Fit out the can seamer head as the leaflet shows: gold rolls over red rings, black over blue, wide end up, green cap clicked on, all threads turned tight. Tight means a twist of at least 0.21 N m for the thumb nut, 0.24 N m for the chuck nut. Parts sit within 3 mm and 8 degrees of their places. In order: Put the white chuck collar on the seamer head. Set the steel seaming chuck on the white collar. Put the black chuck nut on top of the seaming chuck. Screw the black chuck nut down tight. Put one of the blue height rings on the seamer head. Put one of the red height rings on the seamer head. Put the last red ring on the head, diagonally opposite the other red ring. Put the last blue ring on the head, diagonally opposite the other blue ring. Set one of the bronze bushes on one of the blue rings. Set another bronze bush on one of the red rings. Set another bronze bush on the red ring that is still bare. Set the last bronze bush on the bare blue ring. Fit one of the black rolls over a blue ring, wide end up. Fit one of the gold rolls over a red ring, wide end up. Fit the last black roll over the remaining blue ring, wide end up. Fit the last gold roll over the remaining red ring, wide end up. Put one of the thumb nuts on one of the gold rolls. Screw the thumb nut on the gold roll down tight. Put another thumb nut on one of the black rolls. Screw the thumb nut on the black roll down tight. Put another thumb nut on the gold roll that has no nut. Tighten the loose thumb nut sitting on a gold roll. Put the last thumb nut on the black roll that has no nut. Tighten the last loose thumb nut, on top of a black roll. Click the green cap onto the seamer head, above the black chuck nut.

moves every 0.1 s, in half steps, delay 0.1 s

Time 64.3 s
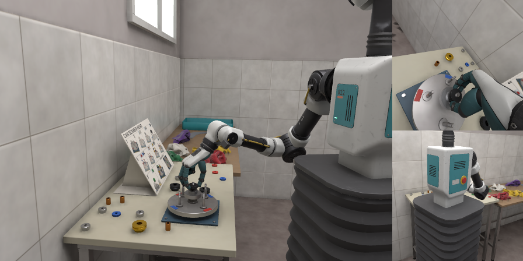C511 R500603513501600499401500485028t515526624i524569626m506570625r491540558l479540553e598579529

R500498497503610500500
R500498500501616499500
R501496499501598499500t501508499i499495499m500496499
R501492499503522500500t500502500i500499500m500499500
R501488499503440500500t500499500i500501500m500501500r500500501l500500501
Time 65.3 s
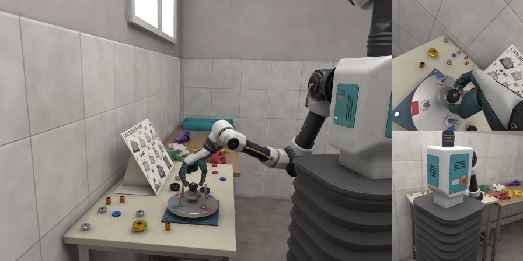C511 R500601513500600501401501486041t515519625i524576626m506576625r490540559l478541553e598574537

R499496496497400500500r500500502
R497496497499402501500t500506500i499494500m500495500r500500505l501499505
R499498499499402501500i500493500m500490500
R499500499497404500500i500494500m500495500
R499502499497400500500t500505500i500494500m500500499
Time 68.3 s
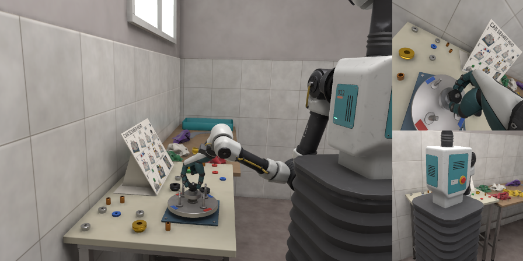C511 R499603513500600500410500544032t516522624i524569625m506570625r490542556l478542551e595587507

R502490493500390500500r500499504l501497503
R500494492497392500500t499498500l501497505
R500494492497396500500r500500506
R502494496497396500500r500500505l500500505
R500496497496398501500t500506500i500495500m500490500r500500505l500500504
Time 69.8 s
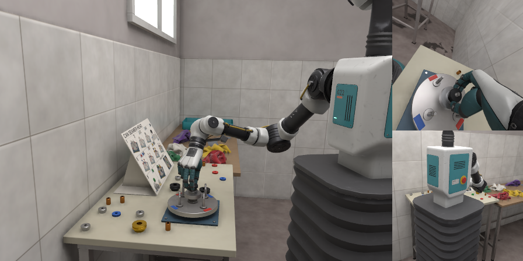C511 R499604513500600500451501413029t513526624i524570625m506570626r490540563l479540557e587564547

R502496493500602500500i499494499r500500497l500500498
R502496493500604503500
R500496494500606503500r500501497l500501498
R500496494501608501500
R500496494500608500500
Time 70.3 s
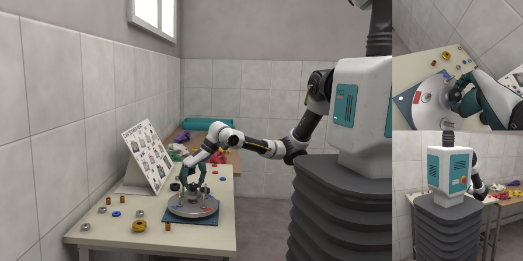C511 R500603513500600499400500493029t515525624i523570625m506569625r490541559l479541554e599581526

R499496496500612500500r500501498l500501498
R499496496501616499500
R499494496503570500500t501505499i500497499m500497499r500500499l500500499
R499488496503482500500t500501500i500501500m500501500r500499501l500499501
R499484499501414501500t501498500i500503500m500502500
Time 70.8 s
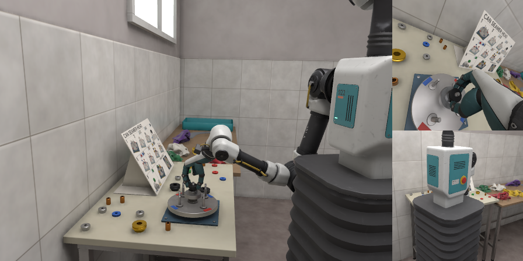C511 R500603513500600500423500563030t514525624i524570625m506569626r490542557l478541552e593588500

R500482500500392503500t500496500i500505500m500504500r500500501
R501486499499392501500t500495500m500506500r500500502l500500502
R502490496499394501500t500495500l501499504
R500494494497394500500t500498500r499501504l500500503
R500496494497396500500r500500504l500500503
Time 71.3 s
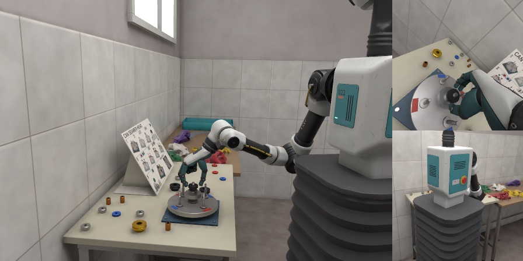C511 R500601513500600501401500486041t515519624i524575625m506575626r490541559l478540554e598577533

R499494496497398500500r500500504l500500502
R499496496497400500500t500505500i500495500m500494500r500499504l501499503
R497498497497402500500
R497500497497402500500i500495500m500494500
R499504499497394500500t500504500i500495500m500499499r500500501
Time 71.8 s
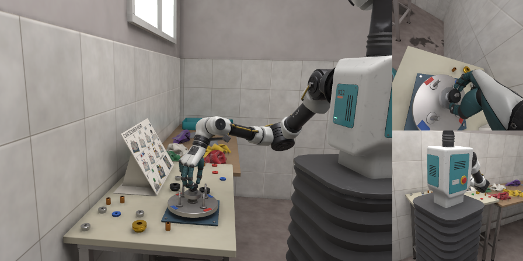C511 R500602513501600501456501410034t515522624i524571625m506571626r490540565l479539559e583564545

R500506497499392501500i501500500
R500502497499426501500t500500501i500501500
R500498497500470500500t500502499i499497499m500497499
Rt500508498i499495499m500495499r500500497l500500498
Rt501511497i499493499m500494499
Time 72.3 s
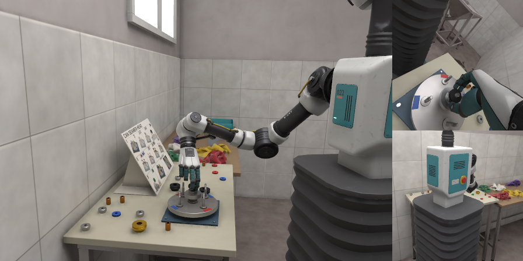C511 R499603513500600500514500401032t515523625i524570625m506570625r490540566l479539559e570567535

Rr500500497l501500497
R501498499500526500500m500494499r500500497
R501498499501570499500t501510498r500500497l501501498
R504498499501602499500r500500497l500500498
R504498499500608500500r500500497l500500498
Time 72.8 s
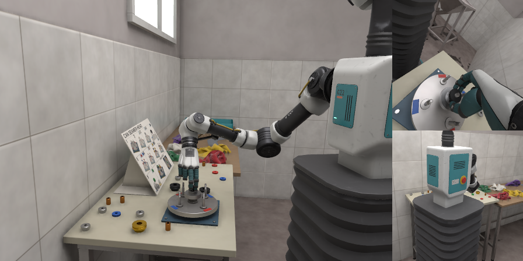C511 R499603513501600500493500400029t515525624i524568625m506568625r490540561l479540556e576566539

R504498499500604503500
R503498497501600501500r500501497l500501498
R502498496500600500500
R502498496500602500500
R500498497501606501500m500494498r499501499l500501498
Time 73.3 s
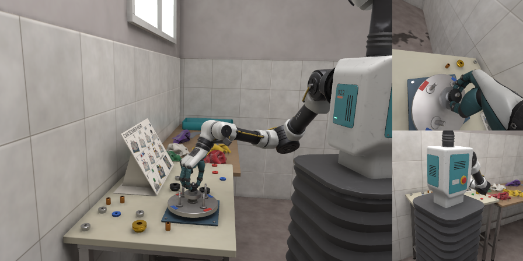C511 R500603513501600499413500451029t514525624i524569626m506569625r490541557l479541552e597570543

R500498497501608501500
R500498497503608500500
R500498497501608499500r500502499
R500498497501612499500
R500496497501598499500t501507499i499496499m500496499r500501500
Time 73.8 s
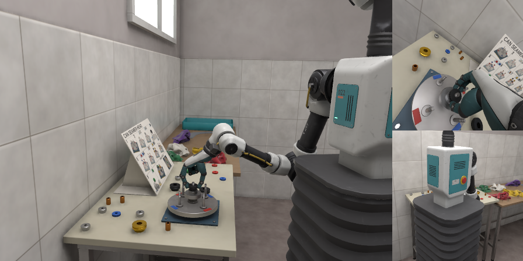C511 R500603513499600499405500532029t515525624i524569626m506569625r490542556l478542551e597586512

R500492497503518497500t500502500i500499500m500499500r500499500
R501488499501436499500t500499500i500502500m500501500
R503486500501396501500t501497500i500504500m500504500r500499500
R504484499501392501500t500496500i500507500m500506500r500499501l500500501
R503490497500394500500t500496500r500499502l500499503
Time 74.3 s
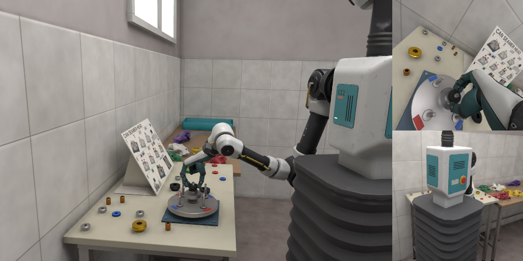C511 R500602513500600500402500522035t515522624i524571626m506571625r490542556l478542551e597583521

R500494494499394499500t500497500i500503500r500499506
R500496494499394499500r500499505l501498506
R500496497497398500500l500499504
R500496497497398500500t500506500i500494500m500495500r500500505l501499505
R499500499497400500500r500500504
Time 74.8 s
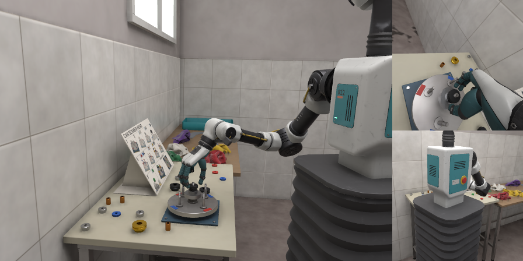C511 R500601513501600501423501436042t515518624i524575626m506575625r490540562l478539557e592563549

R499502499497402500500i500494500m500495500
R499504499497396500500t500504500i500494500m500499500
R499506499499388501500t500504500i500499500
R500506497500440500500t500502499i500497499m500498499
R500502497501528499500t500506499i499496499m500495499r500500498l500500499
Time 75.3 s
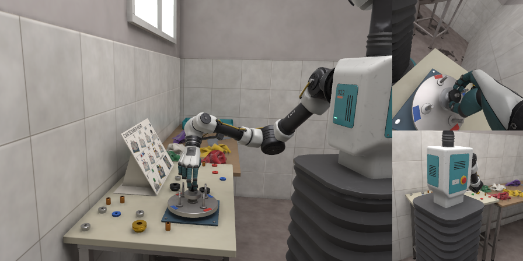C511 R500603513500600500494500400031t515525625i524570626m506571626r490540566l479539559e576566540

R504500499501592499500t500511497i499494498m500494498r500500497l500500497
R506498500500606500500l501500497
R503498497499604501500t502511498i499493499m500495499r500500497
R502498496499602501500i499492499m500493498r500500497l501501498
R500498494500602500500l500500498
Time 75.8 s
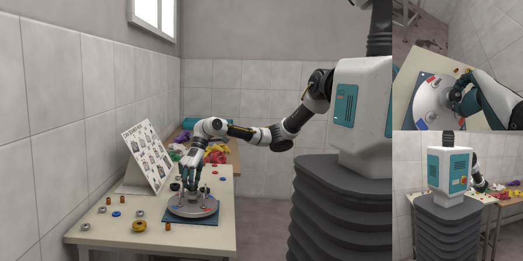C511 R500603513501600500440501420028t514526624i524570625m506570625r490540563l479539557e589564547

R500498494500604500500t503510498r500500497l500500498
R500498497501606501500m500494498l500500498
R500498497501606501500
R500498497503608500500t503511497r500501498l500501498
R500500497501612499500
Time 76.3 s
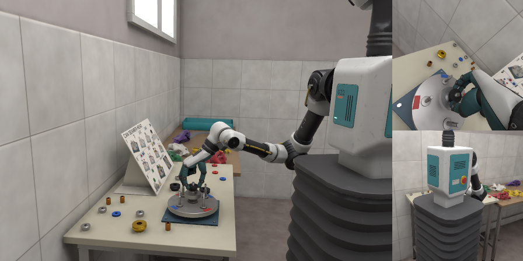C511 R500603513500600499400500505028t514525624i524569626m506569625r490540559l479540553e598584520

R499500499501616499500
R500496497501592499500t502507499i499495499m500497499
R500492497503510500500t500502500i500499500m500499500
R501488499503432500500t500499500i500502500m500502500r500500501l500500501
R503484500501394501500t500497500i500504500m500504500
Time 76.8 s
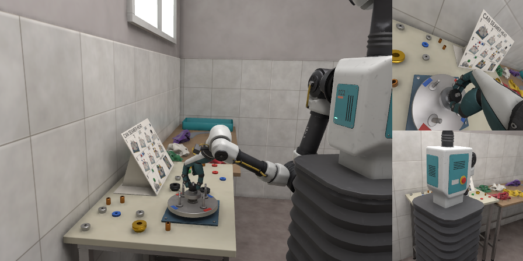C511 R499603512500600499421500561029t514524624i524568626m506569625r490541558l479540552e592588499

R503484500501392501500t500495500i500508500m500507500
R503490497500394500500t500495500m500505500r500499503l500500502
R500494494499394499500t500497500i500503500r500498503l500500503
R500496494497396500500r500500506l500499503
R499496496497398500500r500501504l500500503
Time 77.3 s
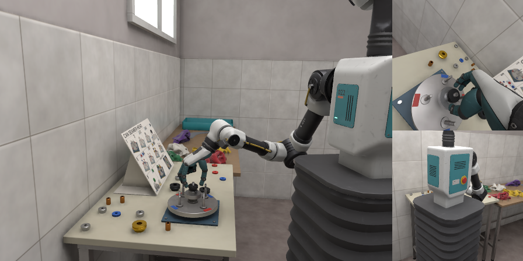C511 R500601513500600501404501473043t515518624i524576626m506576625r491540561l478540555e597574538

R499496499497400500500t500506500i499493499m501492500r500501504l501499504
R499498499497402500500t500505500m501490500
R499502499499402501500t500505500i500494500m500495500
R499506499499396501500t500504500i500496500m500501500
R501508499499388499500t500504500i500501500
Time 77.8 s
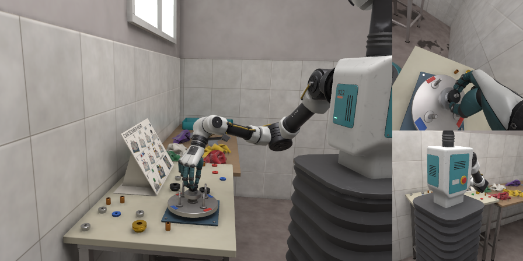C511 R500602513500600501458500409032t515523624i524570625m506570626r491540566l479539559e585563546

R500504497499414499500t500502499i500498499m500496499
R499500496499458499500t500506499i499495499m500494499r499500498l500500498
Rt500511497i499494499m500492498r500500497
Rm500495498l501500497
R503496500501500501500t500512497m500494498r500500497
